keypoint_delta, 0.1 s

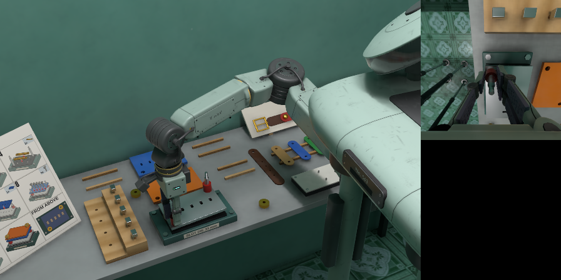R -135 918 1008, 0 100 1, -41 0 91, 23. Base. Camera 1774, -3 57 82, 100 5 0

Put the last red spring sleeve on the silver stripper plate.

R500500500504500491496500509 B500500500
